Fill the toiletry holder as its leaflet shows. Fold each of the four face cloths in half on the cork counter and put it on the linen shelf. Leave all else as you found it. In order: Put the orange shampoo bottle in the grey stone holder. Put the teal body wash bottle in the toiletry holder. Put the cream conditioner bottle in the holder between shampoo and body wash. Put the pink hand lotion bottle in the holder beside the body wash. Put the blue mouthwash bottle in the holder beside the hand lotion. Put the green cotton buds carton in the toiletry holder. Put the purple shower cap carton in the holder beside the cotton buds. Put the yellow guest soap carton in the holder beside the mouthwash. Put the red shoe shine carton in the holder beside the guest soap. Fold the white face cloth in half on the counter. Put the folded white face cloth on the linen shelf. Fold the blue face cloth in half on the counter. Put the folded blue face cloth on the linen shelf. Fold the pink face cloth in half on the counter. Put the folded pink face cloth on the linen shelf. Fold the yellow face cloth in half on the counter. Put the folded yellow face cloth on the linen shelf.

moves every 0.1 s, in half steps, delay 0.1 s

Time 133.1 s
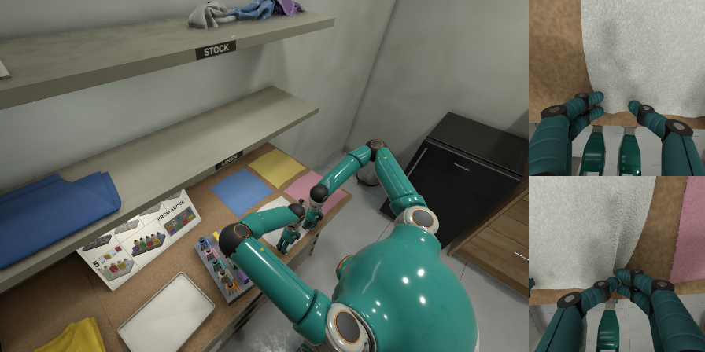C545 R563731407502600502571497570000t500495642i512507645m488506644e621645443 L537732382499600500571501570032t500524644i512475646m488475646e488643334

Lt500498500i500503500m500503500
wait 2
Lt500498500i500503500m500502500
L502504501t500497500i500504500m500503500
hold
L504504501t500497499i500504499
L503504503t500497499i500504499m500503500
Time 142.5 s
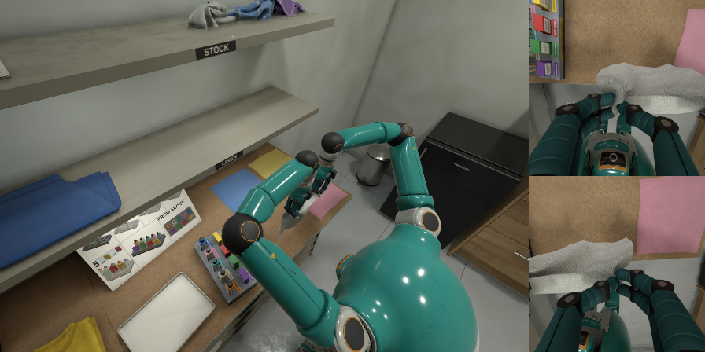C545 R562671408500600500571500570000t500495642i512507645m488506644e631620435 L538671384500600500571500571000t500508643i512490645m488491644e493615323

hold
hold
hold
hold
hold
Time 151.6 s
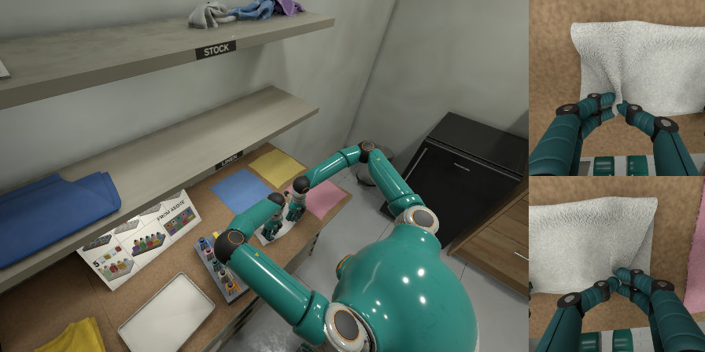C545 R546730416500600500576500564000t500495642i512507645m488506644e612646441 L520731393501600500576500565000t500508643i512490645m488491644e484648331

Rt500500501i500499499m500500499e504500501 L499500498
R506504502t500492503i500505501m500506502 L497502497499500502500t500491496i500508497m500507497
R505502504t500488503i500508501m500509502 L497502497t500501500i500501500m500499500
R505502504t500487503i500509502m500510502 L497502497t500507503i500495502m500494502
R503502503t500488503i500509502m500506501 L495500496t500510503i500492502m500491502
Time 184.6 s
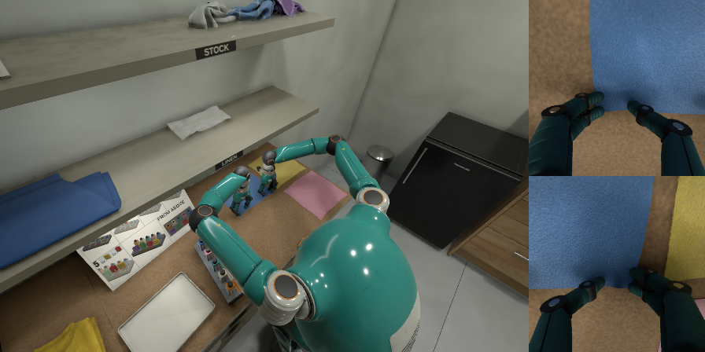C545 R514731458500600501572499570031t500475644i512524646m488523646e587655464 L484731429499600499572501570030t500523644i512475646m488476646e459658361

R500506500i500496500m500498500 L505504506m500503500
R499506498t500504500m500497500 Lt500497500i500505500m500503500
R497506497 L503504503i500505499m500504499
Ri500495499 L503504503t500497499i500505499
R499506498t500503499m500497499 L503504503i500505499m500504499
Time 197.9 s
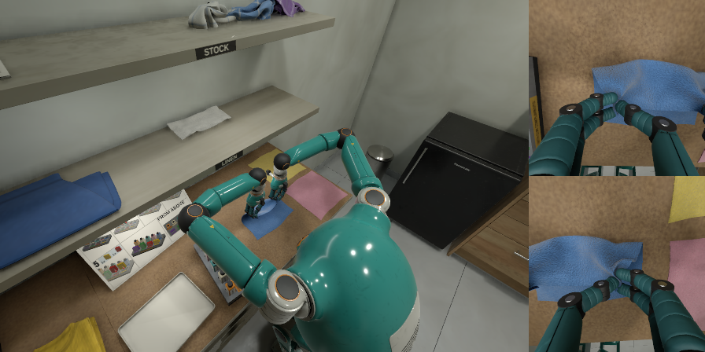C545 R526717435499600501572500569000t500494643i512507645m488506645e595646464 L502718412499600501572500569000t500506643i512493645m488493645e455648354

R523522478 L521520477e500502500
R521522479 L520522481
R520524481 L518522482
R518524482 L516524482
R515520485 L515522484
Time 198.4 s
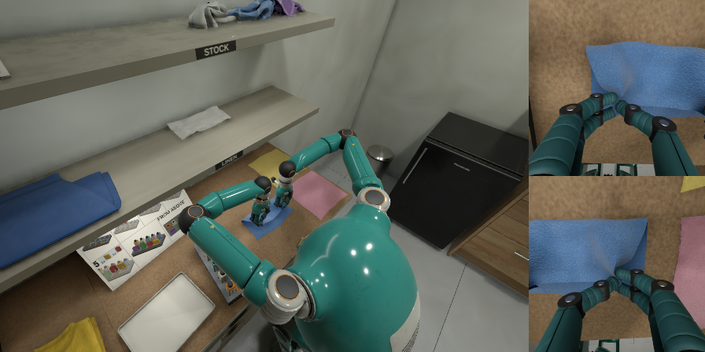C545 R532723429500600500572500569000t500494643i512507645m488506645e597648464 L507723406500600500572500569000t500506643i512493645m488493645e455650354

R512520487 L512520487
R509518490 L509518490
R507516492 L507516492
R506514495 L506514495
R505512497 L503510497
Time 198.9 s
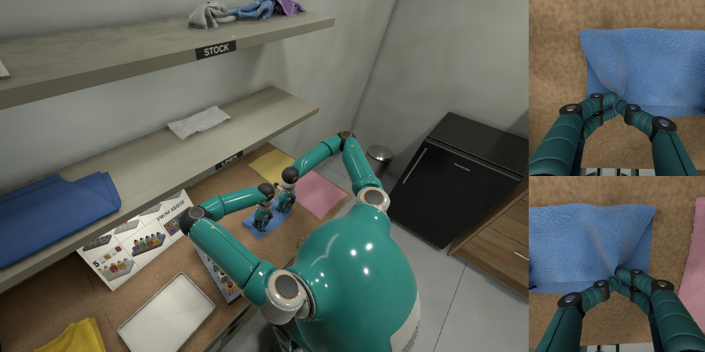C545 R535728427500600500572500569000t500494643i512507645m488506645e597651465 L510729403500600500572500569000t500506643i512493645m488493645e455653355

hold
L500504500
hold
hold
R501502498 L501506498
R503504497 L501508496
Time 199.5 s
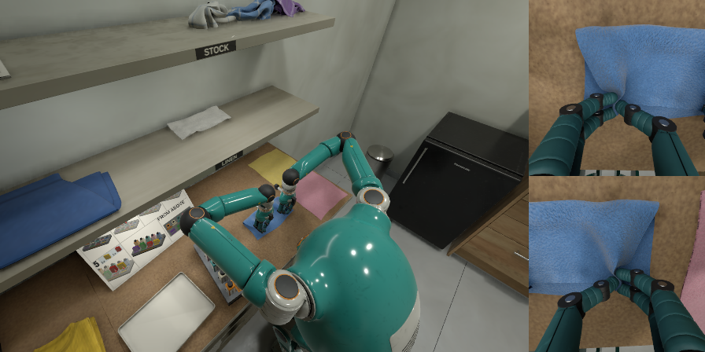C545 R535729426500600500572500569000t500494643i512507645m488506645e597651465 L510729402500600500572500569000t500506643i512493645m488493645e455653355

R506506493 L504510493
R506506493t500512494i500489495m500489495 L505510491t500487494i500512495m500510496
R506506495t500509496i500492497m500492497 L502508492t500490495i500510496m500508496
R505504497t500507497i500493497m500493497 L501504496t500491496i500508497m500507497
R506502500t500504498i500496498m500496498 L499502496t500494498i500505498m500505498
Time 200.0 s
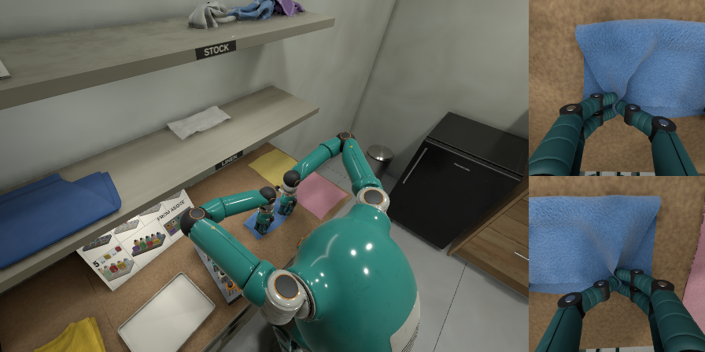C545 R537730425500600500572500569000t500494643i512507645m488506645e597652465 L511731401500600500572500569000t500506643i512493645m488493645e455654355

R506502502t500496501i500502500m500503500 L497502495t500503501i500498500m500498500
R503502503t500491502i500506501m500507501 Lt500508502i500494501m500494501
R503502503t500491502i500507501m500507501 L497502497t500509502i500493501m500494501
R503502503t500488503i500508501m500508501 L495500496t500512502i500492501m500492501
R503502503t500488503 L497500497t500512502m500495500
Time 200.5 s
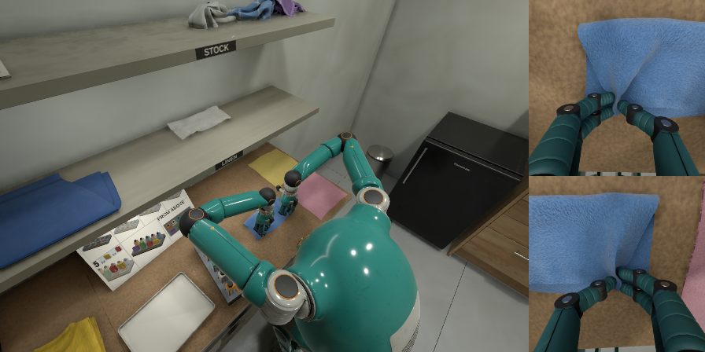C545 R538730426500600500572500569007t500489644i512513646m488513646e599652465 L511731400500600500572500569007t500511644i512487646m488487646e454654354

R503502503t500487502i500504500m500505500 L497502497t500513502i500496500m500495500
R501502502t500486502i500504500m500504500 L497502497t500511501i500496500m500496500
R501502502t500486502i500504500m500504500 L497500497t500509501i500496500m500496500
R501502504t500486502i500505500m500505500 L496500499t500509500i500495500m500495500
R501502502 L496500499i500496500
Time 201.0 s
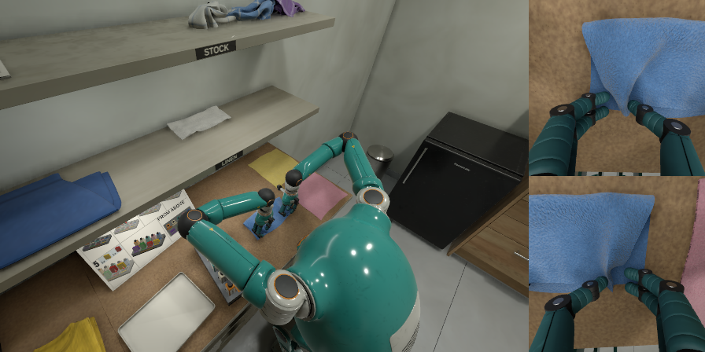C545 R539730427500600500572500569026t500477645i512519647m488520646e600651465 L510731399500600500572500569028t500526646i512481646m488480646e453654353

R501502502t500488501i500505500m500504500 L497502497t500506500i500495500m500495500
R501504502m500503500 L497502497
R501504502t500490501i500505500m500504500 L497500497t500505500i500495500m500496500
R501502502 L497500497t500503500i500495500
R501502502t500492501i500503500m500504500 L495500496t500503500m500497500
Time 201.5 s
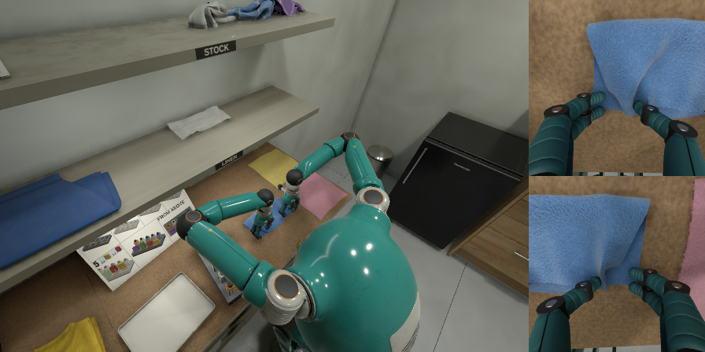C545 R540730428500600500572500569040t500469645i512525646m488525646e602651465 L509731398500600500572500569041t500533645i512475646m488475646e452654352

Ri500502500 Lt500501500
R499502502t500496500i500499500m500499500 Lt500498500i500503500m500502500
Rt500504499i500496499m500495499 L498502499t500491499i500507499m500507499
Rt500512498i500492498m500491498 Lt500485496i500512497m500512497
Rt500518496i500488497m500488497 Lt500484496i500512497m500512497
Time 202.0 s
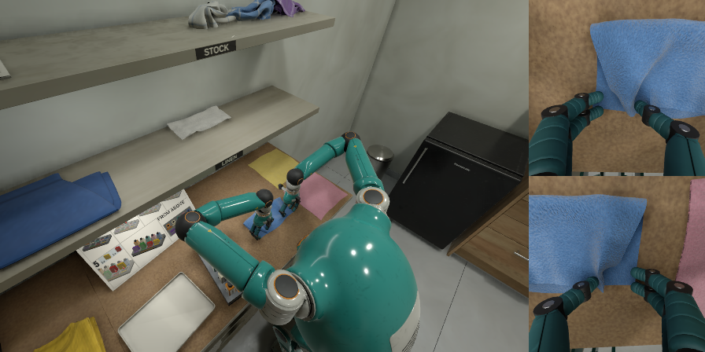C545 R540730428500600500572500569041t500467645i512525646m488525646e602651465 L508731398500600500572500569036t500530645i512476646m488477646e452654351

Rt500515497 L500500500t500491498i500507499m500507499
Rt500495502i500508502m500508502 Lt500508503i500489502m500489502
R499498502t500489504 L500496500i500487503
R499492502t500487503m500511502 L500492500
R498486499t500489502 L499484502m500495501
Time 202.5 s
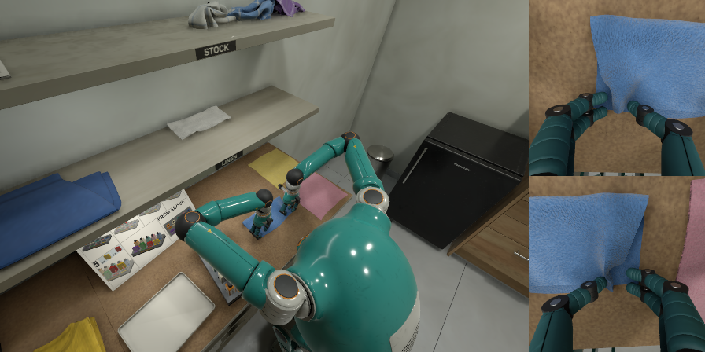C545 R540730428500600500572500569035t500473645i512526646m488525646e602651465 L508731398500600500572500569035t500527645i512475646m488475646e452653351

R498478501t500495501 L499476502
R497472503501500498500t500501500 L497472503
R491472510t500504499 L491474508499500502500
R485476516 L485478516
R476486524500498500500 L478484525e502488501
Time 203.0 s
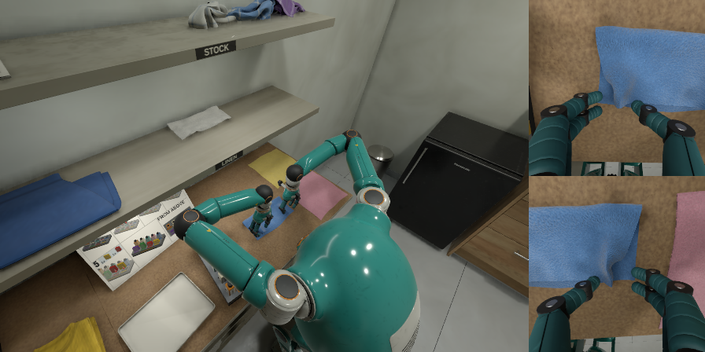C545 R539724430501600501572499569042t500469646i512528647m488528646e602648465 L507724399499600500572501569040t500529645i512472647m488472647e452650351

R473492530e488492499 L475490530e502490501
R470496531 L472496533
R470498531 L474500532500498500500
R473508528 L478508527
R476510526 L480510525
